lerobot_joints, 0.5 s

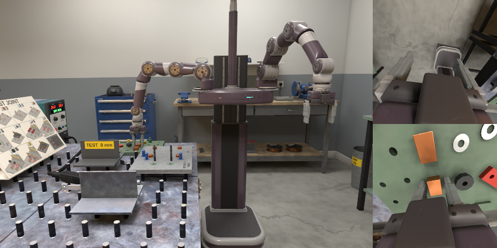R joints 97 84 -10 92 -1 13 -96, 12 -608 37, -1 -1 -100, 1 -100 1, 43. L joints 12 36 22 78 0 44 -12, 509 283 279, 0 0 -100, 0 -100 0, 94. Torso joints 817. Base. Camera 1580 -249 481, -98 -3 -19, -3 100 -2
{"right_j1.pos": 96.5, "right_j2.pos": 84.3, "right_j3.pos": -10.1, "right_j4.pos": 92.3, "right_j5.pos": -1.3, "right_j6.pos": 12.8, "right_j7.pos": -96.0, "right_grip.pos": 46, "left_j1.pos": 12.0, "left_j2.pos": 35.8, "left_j3.pos": 22.5, "left_j4.pos": 77.7, "left_j5.pos": 0.1, "left_j6.pos": 44.1, "left_j7.pos": -12.1, "left_grip.pos": 100, "t1.pos": 817.2, "forward.pos": 0.0, "left.pos": 0.0, "turn_left.pos": 0.0}

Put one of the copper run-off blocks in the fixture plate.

{"right_j1.pos": 96.5, "right_j2.pos": 84.3, "right_j3.pos": -10.1, "right_j4.pos": 92.2, "right_j5.pos": -1.5, "right_j6.pos": 12.7, "right_j7.pos": -95.8, "right_grip.pos": 17, "left_j1.pos": 12.0, "left_j2.pos": 35.8, "left_j3.pos": 22.5, "left_j4.pos": 77.7, "left_j5.pos": 0.0, "left_j6.pos": 44.1, "left_j7.pos": -12.0, "left_grip.pos": 100, "t1.pos": 817.2, "forward.pos": 0.0, "left.pos": 0.0, "turn_left.pos": 0.0}
